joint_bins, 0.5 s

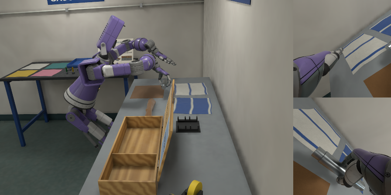R joints 128 13 -95 96 -122 101 -100, 555 -12 952, -4 -31 -95, 99 -11 0, 22, tips 15 31 124, 22 66 125, 5 71 125, -12 74 121. L joints 149 70 -107 114 76 -68 47, 535 285 1013, 0 1 -100, -100 1 0, 30, tips 56 -104 74, 27 -144 97, 5 -154 102, -18 -145 98. Torso joints 362. Base. Camera 665 -1960 1628, -12 92 -37, 99 10 -6

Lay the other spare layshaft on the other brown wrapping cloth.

127 129 128 127 128 126 127 19 128 128 128 128 128 128 128 128 128 128 129 128 127 126 128 126 128 128 129 79 128 128 128 128 128 128 128 128 128 128 128 128 128 40 187 127
